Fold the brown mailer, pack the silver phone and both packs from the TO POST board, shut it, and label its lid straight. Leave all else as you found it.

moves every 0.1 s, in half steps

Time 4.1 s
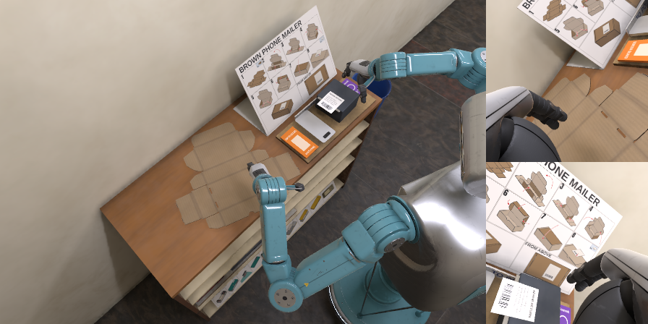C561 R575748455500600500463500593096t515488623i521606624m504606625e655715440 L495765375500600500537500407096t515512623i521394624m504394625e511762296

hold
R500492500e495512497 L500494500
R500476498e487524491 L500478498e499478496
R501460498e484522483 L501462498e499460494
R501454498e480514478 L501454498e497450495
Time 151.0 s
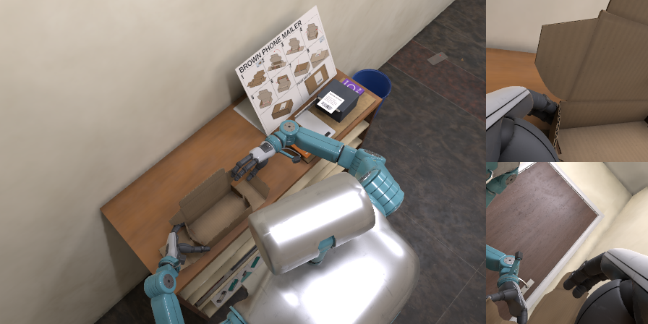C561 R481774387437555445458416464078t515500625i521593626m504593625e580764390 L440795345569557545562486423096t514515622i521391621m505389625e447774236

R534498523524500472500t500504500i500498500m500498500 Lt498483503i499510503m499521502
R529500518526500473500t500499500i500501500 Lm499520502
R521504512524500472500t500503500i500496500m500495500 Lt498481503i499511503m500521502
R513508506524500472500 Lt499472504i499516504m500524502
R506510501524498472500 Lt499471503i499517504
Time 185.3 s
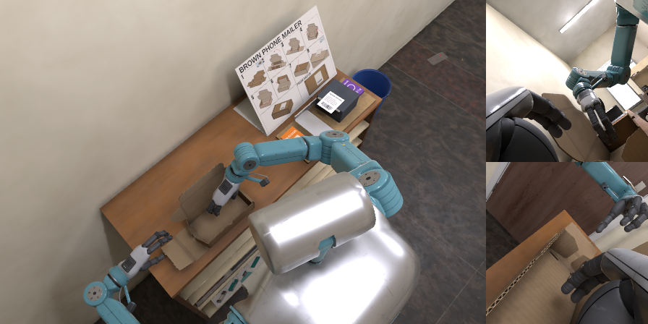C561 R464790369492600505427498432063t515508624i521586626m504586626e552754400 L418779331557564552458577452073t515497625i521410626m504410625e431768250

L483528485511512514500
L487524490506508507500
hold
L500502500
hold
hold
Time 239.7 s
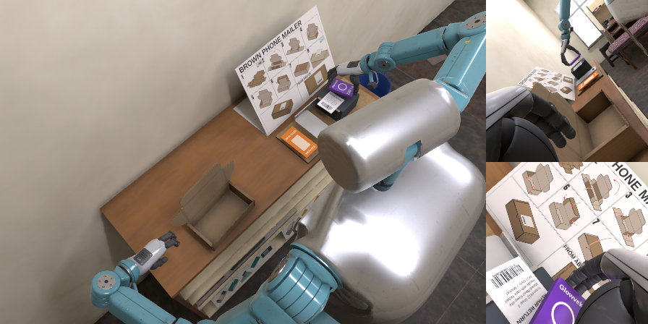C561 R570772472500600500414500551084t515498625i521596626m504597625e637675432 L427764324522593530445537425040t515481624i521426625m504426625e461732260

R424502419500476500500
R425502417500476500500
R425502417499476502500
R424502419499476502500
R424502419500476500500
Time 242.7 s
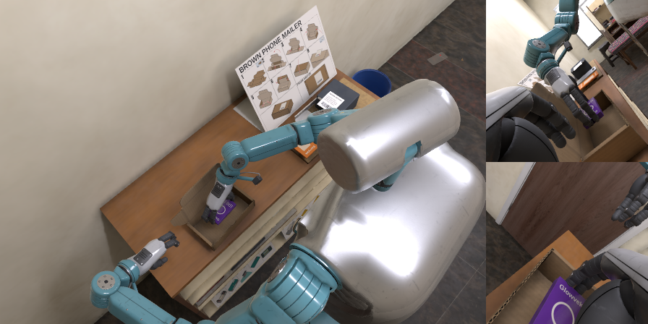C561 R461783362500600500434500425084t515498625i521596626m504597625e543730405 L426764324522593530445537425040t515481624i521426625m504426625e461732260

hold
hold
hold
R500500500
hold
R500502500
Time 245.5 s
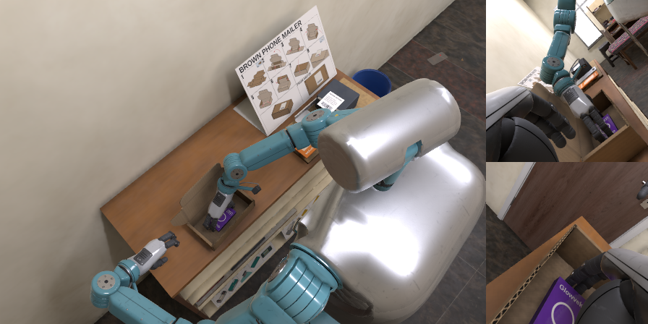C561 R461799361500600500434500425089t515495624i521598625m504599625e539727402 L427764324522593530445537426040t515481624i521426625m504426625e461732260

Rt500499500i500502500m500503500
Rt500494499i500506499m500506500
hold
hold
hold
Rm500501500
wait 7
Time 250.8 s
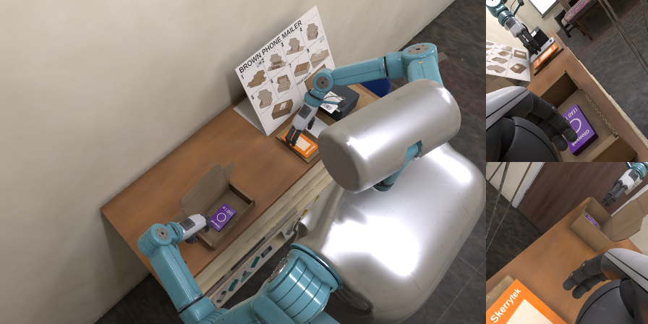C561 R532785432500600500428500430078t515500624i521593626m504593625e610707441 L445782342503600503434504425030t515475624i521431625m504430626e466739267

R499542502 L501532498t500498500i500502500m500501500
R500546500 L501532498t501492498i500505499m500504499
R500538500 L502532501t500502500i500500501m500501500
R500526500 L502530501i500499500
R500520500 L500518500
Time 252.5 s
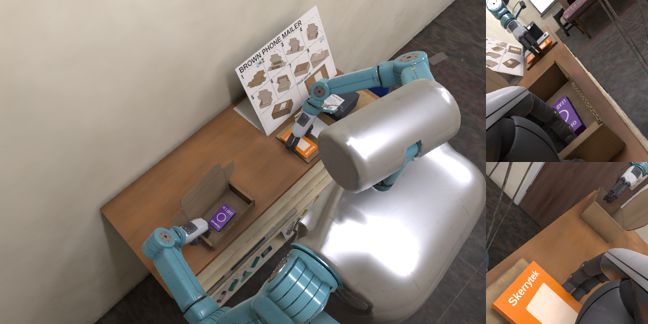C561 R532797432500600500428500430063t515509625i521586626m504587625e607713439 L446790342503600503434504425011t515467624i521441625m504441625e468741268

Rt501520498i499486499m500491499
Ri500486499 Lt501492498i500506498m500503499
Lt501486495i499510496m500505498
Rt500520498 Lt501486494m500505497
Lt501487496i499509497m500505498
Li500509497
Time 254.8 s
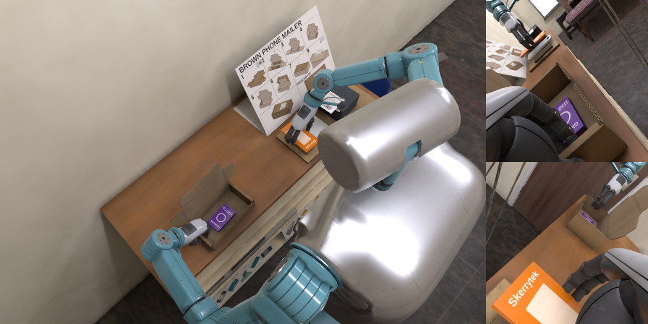C561 R531782431500600500424500435062t515509625i521585626m504586625e611707440 L445790342506600507434509425012t515467624i521441625m504440625e468741268

R479432460500532500500 L497500494522500483500t500502500i500496500m500496500
R468460456500536500500 L496502495522500483500
R460484454498538499500 L495502497521500480500
R455494453497538501500 L497500498520500482500t500497500i500502500m501504500
R455500453497538501500e472522500 L498500499513500489500t500495500i500504500m501506500
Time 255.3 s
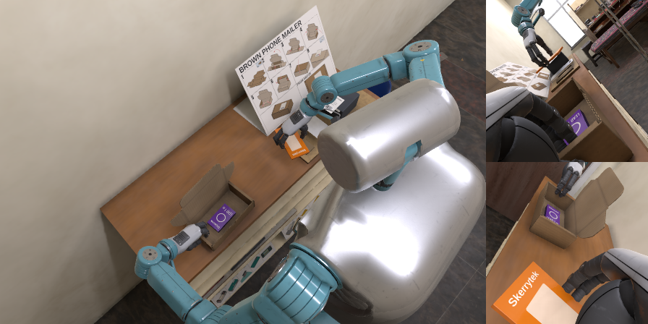C561 R521774419500600500407500463062t515509625i521585626m504586625e611705441 L445790341522594525438534429014t515467624i521439625m504439626e469742269

R455500453499540502500 L501500498i500504500
R454500455500540500500 Lt500496500i500504500
R454500455500540500500 Lt501495498i500503499m500502498
R454500455500540500500 Lt501488495i499507497m500504497
R454500455500540500500 Lt502483494i499509496m500506497
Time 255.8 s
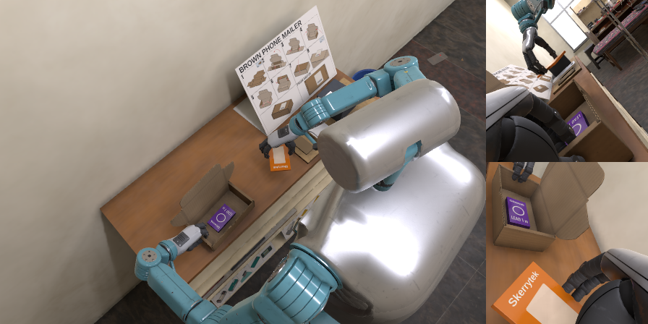C561 R509774407501600500400501498062t515509625i521585626m504586625e601716438 L445790341523594526438535429006t515464623i521442625m504442625e469742269

R453502454501540503500 Lt502484494
R450504450501540503500 Lt502484494i500510496m500507497
R448504447500538500500
R447506444500538500500
R445506443500538500500e415548439
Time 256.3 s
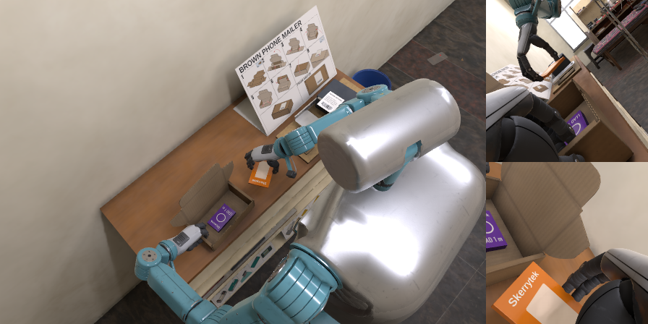C561 R495775393500600499406500534062t515509625i521585626m504586625e583733427 L445790341523594526438534429005t515463623i521443625m504442625e469742269

R445506440500538500500e414540434
R440506440502536501500e414532425
R438508436502532501500e415524419
R431512432500524500500e415514419
R423514430500518500500e416504414
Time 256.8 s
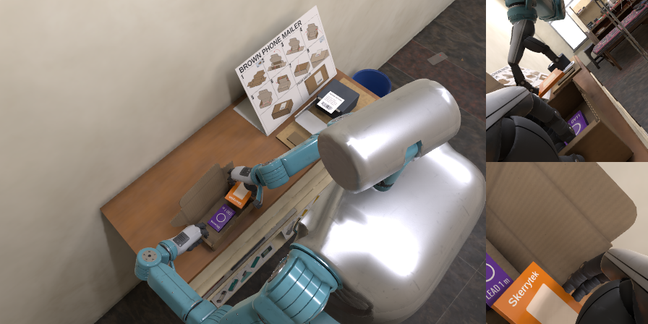C561 R478778377500600499419500559062t515509625i521585626m504586625e560740407 L445790341523594526438534429005t515463623i521443625m504442625e469742269

R419514428500516500500e412484421
R424516428500514500500e411464434
R441518447502510501500e428462456
R459520467e452470475
R480514486e478484490
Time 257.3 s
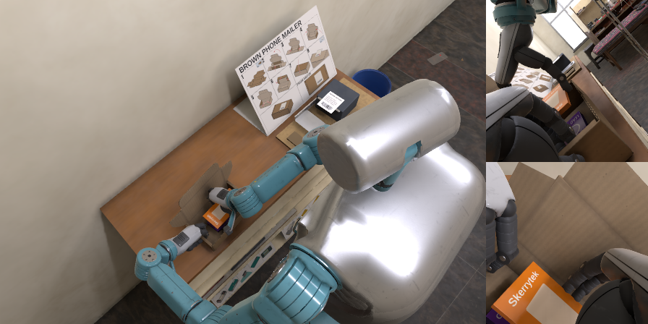C561 R462783363501600501425500566062t515509625i521585626m504586625e540733392 L445790341523594526438534429005t515463623i521442625m504443625e469742269

R493504496 L500500500
hold
hold
hold
R498510503499496502500
R494520506500492500500e497494512
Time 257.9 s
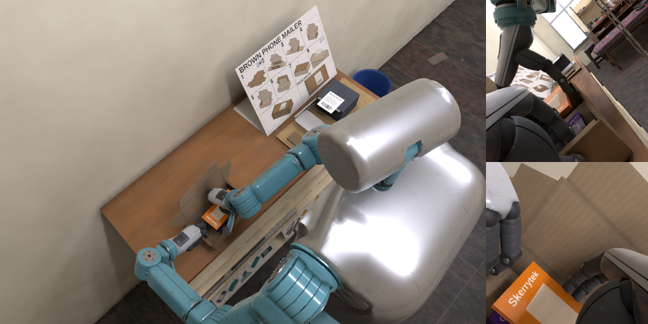C561 R462783363500600500424500565062t515509625i521585626m504586625e540733392 L445790341523594526438534429005t516463623i521442625m504443625e469742269

R494528506e493490512
R496528502e495494501 Lt500485495i499511496
R498526496
R497524494
R497522494
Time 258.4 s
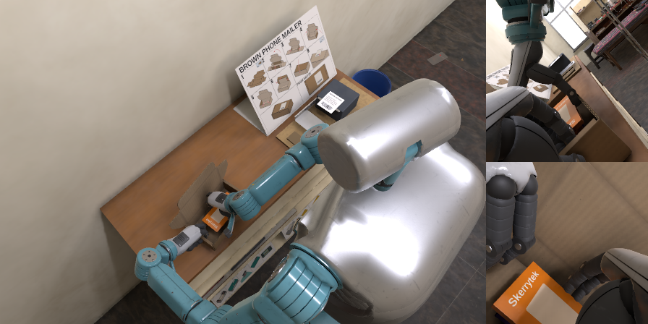C561 R461790363500600500423500563062t515509625i521585626m504586625e539732391 L445790341523594526438534429005t516463624i521442625m504443625e469742269

R496520495
R496520495
R498520496
R499520497
R503520499
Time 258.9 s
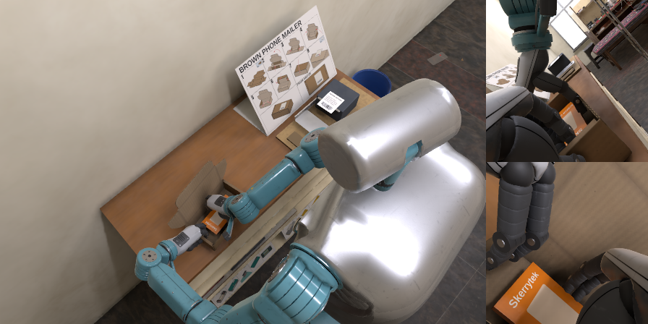C561 R460794362500600500423500564062t513509625i521585626m504586625e538732388 L445790341522594526438534429005t516463624i521442625m504443625e469742269

R504518498
R504512498
hold
Lt499484494m501505498
hold
R501506498500498500500t503519498m501492499
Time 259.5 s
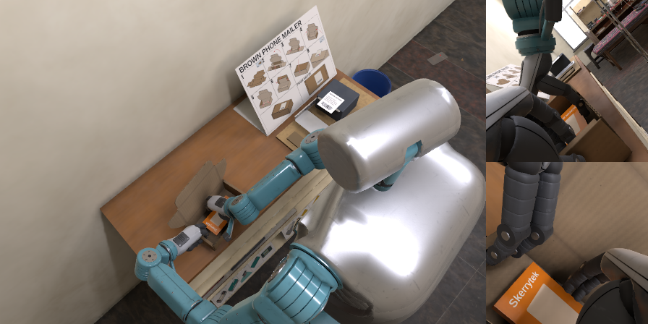C561 R460796362500600500423500564062t514509625i521585626m504586625e538733388 L445790341523594526438534429005t516463624i521442625m505443625e469742269

R499506502500494500500
R496506502498490499500
R495504504498490499500
R496504502500492500500
hold
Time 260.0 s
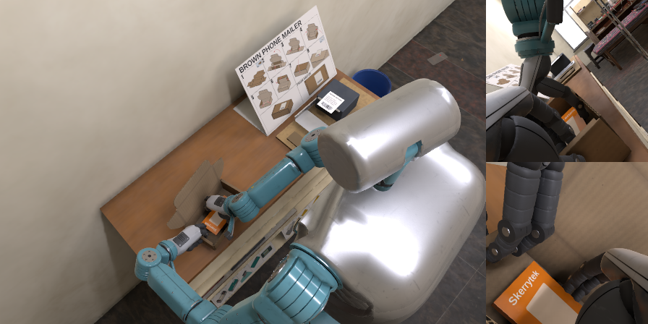C561 R459796363499600500419499559062t516509625i521585626m504586625e539733389 L445790341523594526438534429005t516463624i521442625m505443625e469742269

hold
hold
Rt500510500i500493500m500496500
Rt499500500i500499500m500499500
R499502502t500499500i500501500m500501500
Rt500498500i500501500m500502500
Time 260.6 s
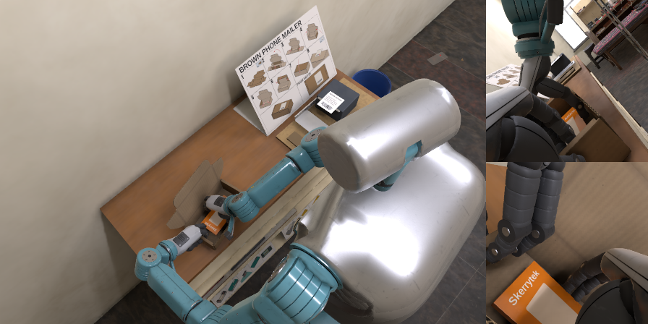C561 R459796363499600500419499558065t516508625i521587626m504587626e539733389 L445790341523594526438534429005t516463624i521442625m505443625e469742269

Rt500498500i500502500m500502500
Rm500502499
Rt500497500m500502499 Lt498485494m500504499
hold
R500502500m501503499
Rt501496499
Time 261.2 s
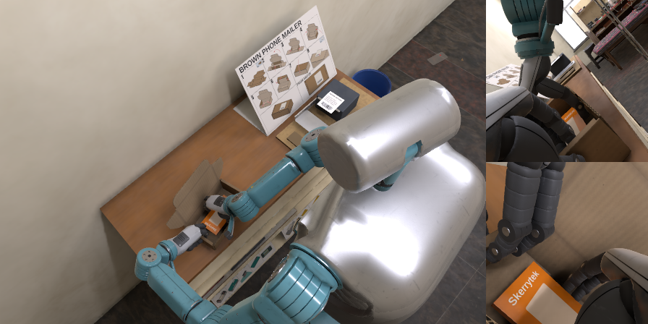C561 R459796363500600500419499558066t515508625i521589626m504588626e539733389 L445790341523594526438534429005t516463624i521442625m505443625e469742269

hold
Rt500496499i500499500m500499499
R500496500t500501500i500496500m500497499 Lt498486495i500510496
R500490500t499500500i500497500m500498500
R500484500t499499500i500499500m500499500
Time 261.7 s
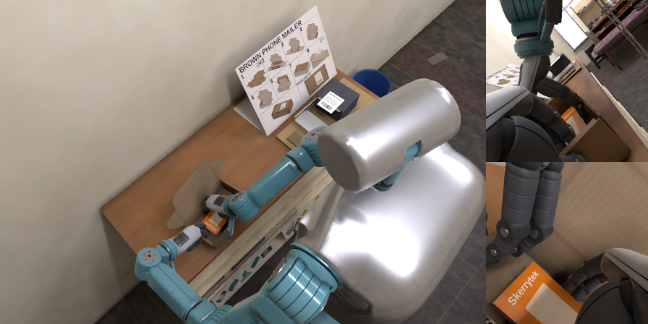C561 R459796363500600500419500558065t516508625i521588625m504587625e539733390 L445790341523594526438534429005t516463624i521442625m505443625e469742269

R500484500t499498500
R500490500i500501500
Rt499497499m500500499
Rm500501499
hold
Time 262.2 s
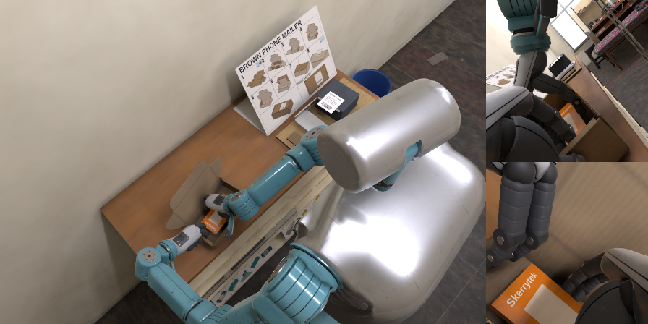C561 R459794363500600500419499558065t516507625i521588625m504587626e539732390 L445790341523594526438535429005t516463624i522442625m505443625e469742269

hold
R500504500498498499500t500498500
R500512500498496499500t500499500m500499500
R500516500i500501500m500501500
R500514500 Lt498490496i499507497m500503498
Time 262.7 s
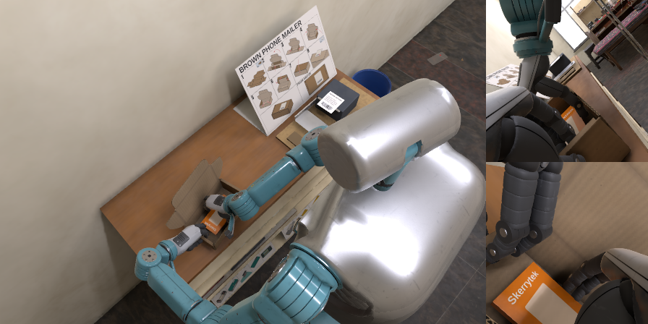C561 R459796363500600500418500557066t517508625i521589625m504587626e539733390 L445790341523594526438534429005t516463624i522442625m505443625e469742269

R501506498500498500500 Lt499497499i500503499m500501499
R501502498 Lt500501500i501500500m500499500
Lt500501500i500499500m500499500
R500502500t499498500m501499500 Lt499502500i500499500m500498500
Rt499497500 Lt499501500i500499500
L500500500500498500500t499502500i500498500m500498500
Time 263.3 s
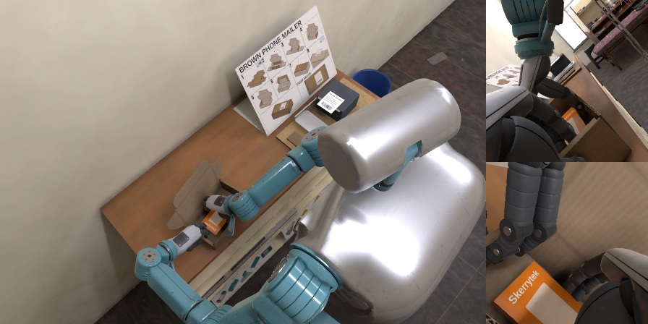C561 R459796363499600500418499557066t516508625i521590625m504588626e539733390 L445790341523594526438534429011t516466624i522439625m505441625e469742269

Ri500499500m501499499 L503498499497488501500t500503500i500497500m500497500
Rt499497499 L504498498496476502500t500502500i500498500m500498500
L504498500496482502500t500505500i500496500m500494500
Rt498497499i500499500 L502500504495492504500t500503500i499498500m500496500
Rt499496499 L503502506495498504500t500507500i499494500m500493500
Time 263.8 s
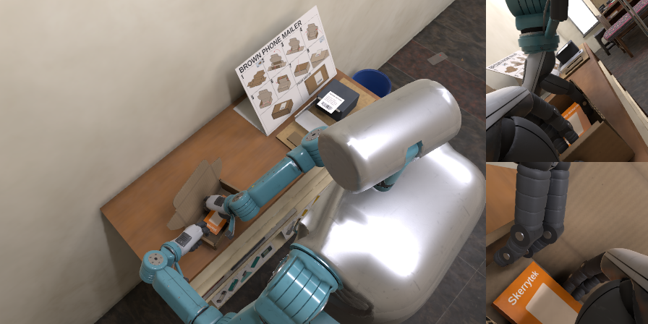C561 R459796363499600500418499557065t516508625i521589625m504587626e539733390 L446789341517595525446531421020t515471624i522435625m505435625e473743265

L503502506495500504500t500503500i500498500m500497500
Rm500500499 L504500505495500504500t500507500i500494500m500494500
Rt499495500 L501498505494500503500t500503500i500497500m499497500
L503500506494500503500t500507500i500494500m499494500
L503500506495502504500t500503500i500497500m500497500
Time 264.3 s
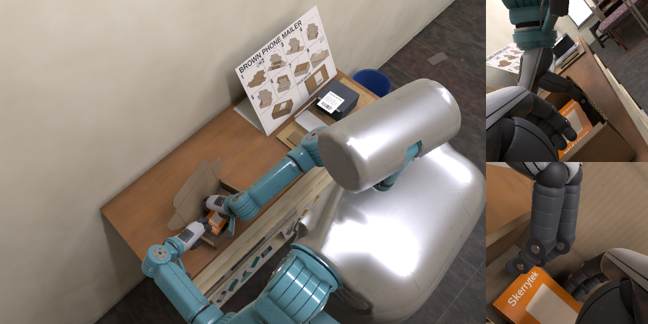C561 R459796363499600500418499557066t515507625i521588625m504587625e539733390 L446790343514597520446525420035t515478624i521428625m504428625e472743265

L503500506496500502500t500506500i500494500m500494500
Rt500496499m499501500 L503500506496500502500t500503500i500497500m500498500
L505502507495500504500t500507500i500494500m500494500
L504504509494500503500t500503500i500498500m500498500
Rt501495500 L502506508494500503500t500506500i500494500m500494500
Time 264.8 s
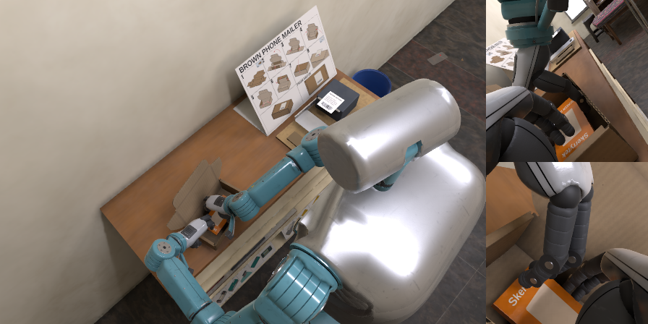C561 R459796363499600500417499556065t515507625i521588625m504587626e539733390 L447790344511598516445519419049t515485624i521421625m504421625e472743266

L503508506495500504500t500502500i500498500m500498500
L503508506495500504500t500506500i500494500m500494500
Rt501495499 L505508507495500504500t500502500i500498500m500498500
L501510505496500502500t500505500i500495500m500495500
L502514501i500497500m500497500
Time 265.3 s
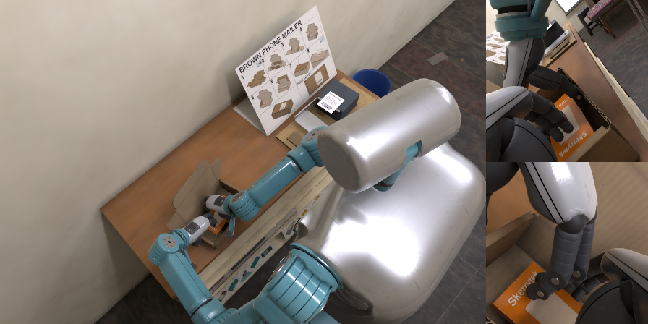C561 R459796363499600500417499556066t515507625i521588625m504587626e539733390 L448792346508599512444514418060t515490624i521416625m504415625e472743268

Rm500501500 L500516500
L500514500
L500512500
Rm500501499 L500512500
L500512500
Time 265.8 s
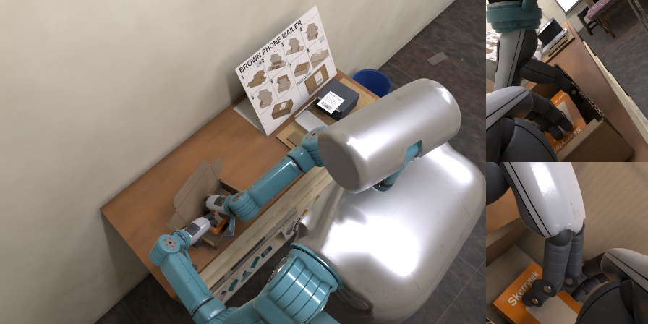C561 R459796363499600501418499557066t515507625i521588625m504587626e539733390 L448795346508599512444514418065t515493624i521413625m504413625e473744269

Rt501494499 L501516498
hold
Rt501494500
L501514498
Rt501494500 Lm500500501
Li499500500m500500502
R498498499i500499500 L501516498
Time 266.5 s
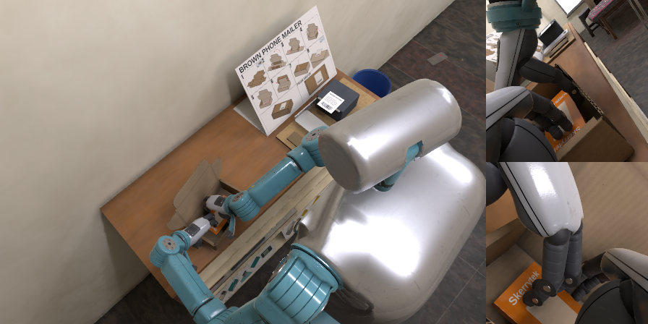C561 R459796363499600501417499556067t515506625i521588625m504588626e539733390 L448796346508599514444516419065t515493624i521413625m504413624e473744269

R498494499t500496499m500500499 L501520498
R498490499t500503499i500496500m500498499e494492506 Lm499499502
R498486499t500510499i499491500m500495499
R498486499t500518499i499485500m500492499 Li500500501m499499503
R499490502t501519498i500484499m500491499
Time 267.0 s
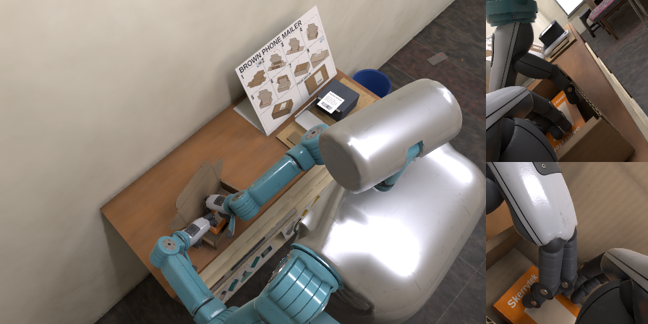C561 R459794363499600500418499557050t516517624i521580626m504582625e538732391 L448796346508599515444517419065t515493624i520413625m504413625e473744269

R498494503t499496500i500502500m500499501
R498496503 L502522497
hold
Lm499499502
Li501501499
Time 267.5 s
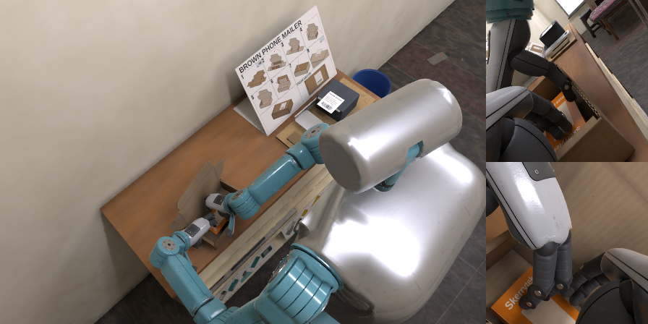C561 R459793363500600500417500556053t515513624i521581626m504581626e538732391 L448796346509598515444517419065t515493624i521413626m504413625e473744269

L497502501500500500500
hold
hold
R500500500 Li500499500
Rm500501499
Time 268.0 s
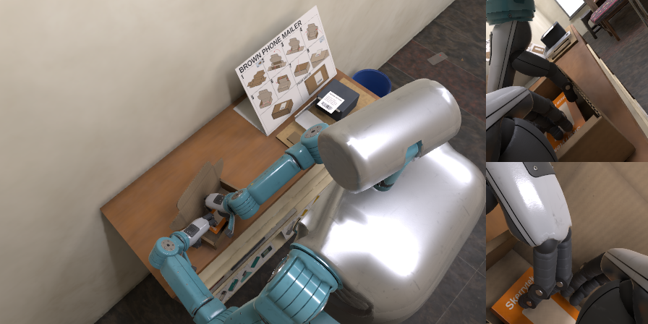C561 R459793363500600500418500557053t515513624i521581625m504581626e538732392 L448795346509598516444518419065t515493624i521414625m504413626e473744269

Rm500501500
L503512499493500500500
R498500499 L504524498489500503500m499500500
L505528496489500503500m499500500
R498502499 L503526495
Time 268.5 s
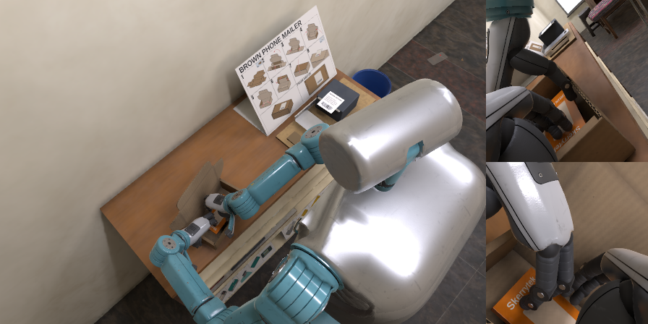C561 R459793363500600500418500557054t515513624i521581625m504582626e538731391 L448796347508599514444516419066t515493624i521413625m504412625e473744269

Rm500499500
Lm500501502
hold
Lm500502502
Li500501501
R496502502
Lm500503503
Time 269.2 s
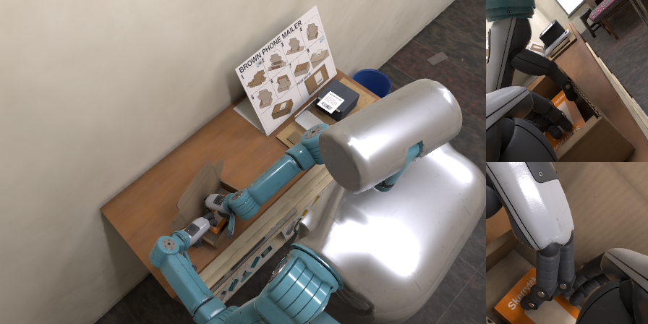C561 R459793363500600500418500557054t515513624i521581625m504581626e538732391 L448796347509599514444517419066t515493624i521413626m504412625e473744269

hold
hold
R496490507500494500500t501501500i500499500m500499500 L503520495
R498482515500490500500t501506500i500497500m500498500 L503514495i499500500
R509486533t501510499i500494499m500497499 Lm501503502
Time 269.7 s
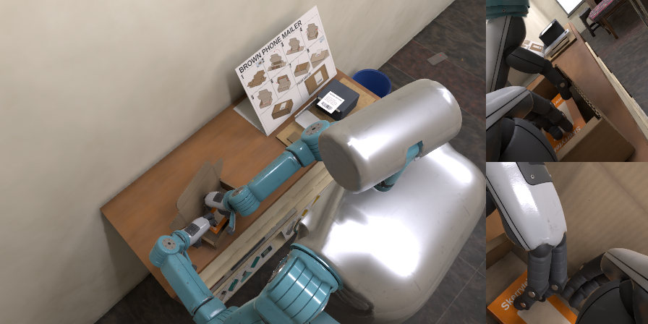C561 R459791365500600500415500553048t515516624i521579625m504578625e539731394 L448795347508599514444516418066t515493624i521414626m504412626e473744269

R521494547t500499500i500499500m500501500
R530500557t500496500
R532502553m500503500 Li501500500m501504501
R526502531499500497500m500503500
R518502508 L503516495
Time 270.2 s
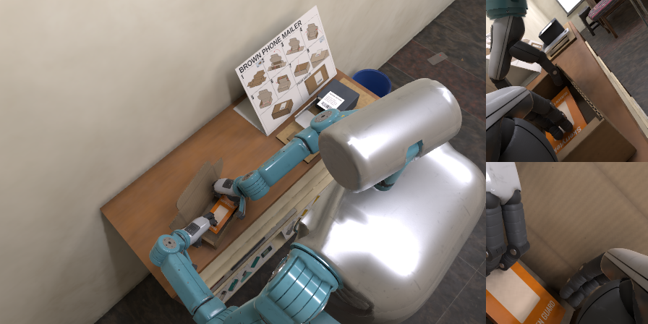C561 R466790375500600500415500553050t515514624i521579625m504580625e546733405 L448795347508599513444516418065t515493624i521414626m504413626e473744269

R515500495500506500500m500501500e502500504
R512500491500510500500m500499500e500502496 Lm500503501
R509502492500512500500
R509502489498512499500 Lm500504500
R509502489498512499500t500496501
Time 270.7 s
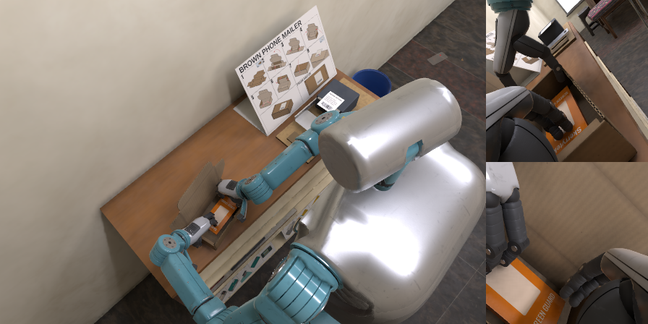C561 R469790373500600500420500560047t515518624i521579625m504579625e547733404 L448795347508599513444515418065t515493624i521414626m504413625e473744269

R509502489501512498500t500495501
R509502489501512498500t501494501 Lm500503501
R506500490500512500500t501492500i500501500m500501500 Li499500499
R500492496500508500500t502486500i500505500m500505500 Li499499499
R497480501t502485499 Lm499502501
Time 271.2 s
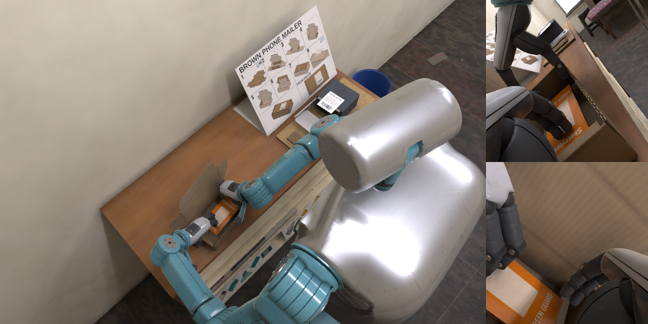C561 R470789372500600500426500567054t516514625i521582626m504582625e546735401 L448795346508599513444515419065t515493624i521413625m505414625e473744269

R502460504t501486499
R507450504t500488499
R505464503 Lm498502502
R501488503t499503500
Rt499507501
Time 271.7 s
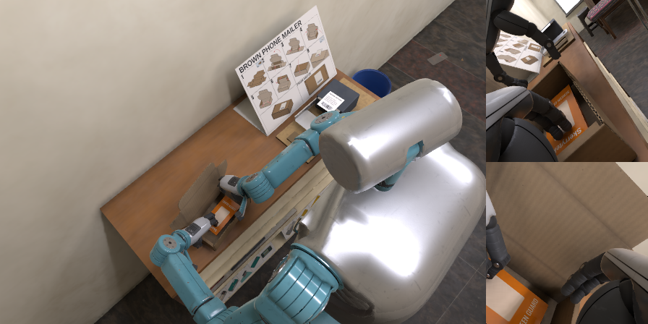C561 R471781373500600500426500567066t516504624i521584625m504584625e546733403 L448795346508599513444515419065t515493624i521413625m504414625e473744269

Rt499507501
hold
R513500514500492500500t500495500i500507500m500507500e512494528 L499510497t500499501i500502501m499503502
R539496541500476500500t500491500i500511500m500511500 L502500497
R559494562500466500500 L500488496495502501500t500499500
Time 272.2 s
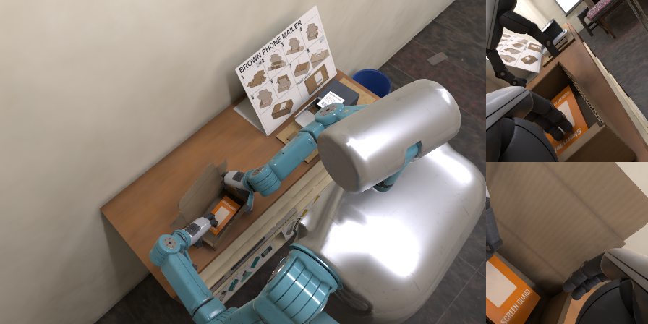C561 R476780378500600500419500559076t515502625i521593626m504592625e550732410 L449795346508599512444514419063t515493625i521414626m503414627e473744268

R566494566500462500500 L498476492497502501500
R567494564500462500500e588468588 L491462483501500498500m500500499
R567494564498462499500e589458582 L482454471503500495500m501498499
R566496566498462499500e591452574 L467454453505500496500
R566496566498460499500 L451464432506500497500m500499499
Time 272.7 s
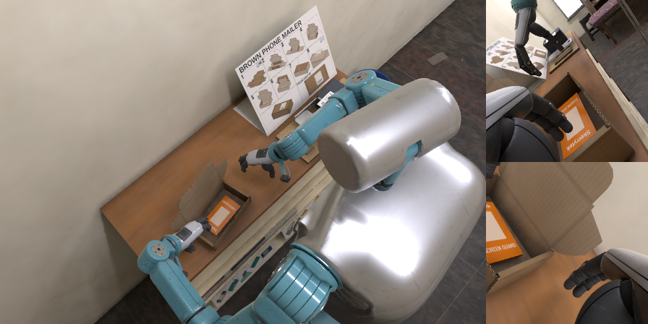C561 R494779396500600500404500527081t515499625i521595626m504595625e574724432 L443784338510599514444517419063t515492624i521415626m504415626e470741263

R565494563500460500500 L456476437505500496500
R565494563500462500500 L476490465
R566494566500462500500
R568496567499462497500 L499500502500500500500
R566496566499462497500
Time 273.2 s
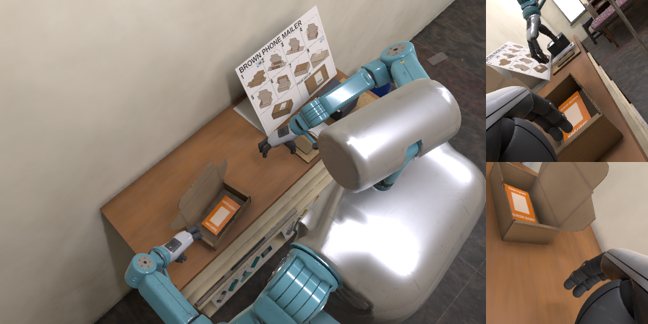C561 R512777412500600500400500491081t515499625i521595626m504595625e597708443 L439782332512598516444520420063t515492624i521415626m504415625e468738259

R564496565498462499500 L500500500
R563494562500462500500e547430511
R562494561500464500500e533436507
R558496559501466498500
R558496559501466498500
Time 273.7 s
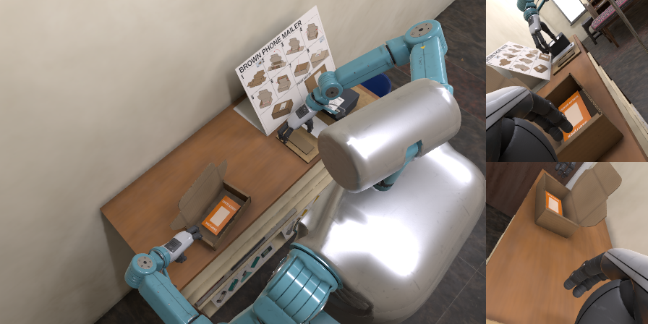C561 R529776429500600501408500460081t515499625i521595626m504595625e610692445 L439782332512598516444520420063t515492624i521415626m504415625e468738259

R559496557498464499500
R562496561498462499500
R562496564500462500500
R558506568500468500500
R548522569500478500500
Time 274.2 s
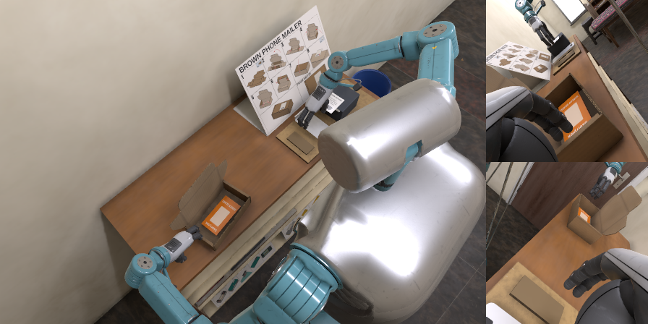C561 R545776446500600500425500434081t515499625i521595626m504595625e617691443 L439782332512598516444520420063t515492624i521415626m504415625e468738259

R528540544500488500500
R509548517
R500532500
R501520498
R500504500500500500500
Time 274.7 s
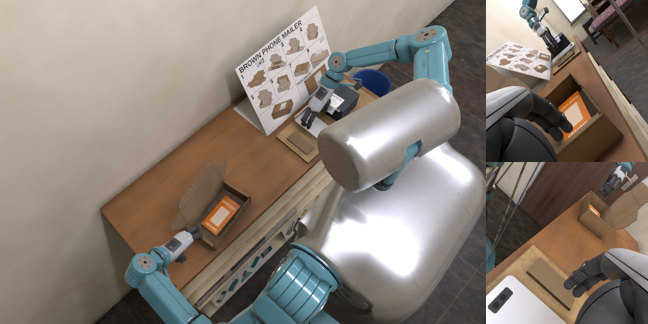C561 R547784450500600500427500432081t515499625i521595626m504595625e614695443 L439782332512598516444520420063t515492624i521415626m504415625e468738259

hold
hold
hold
R500514500
R501530498
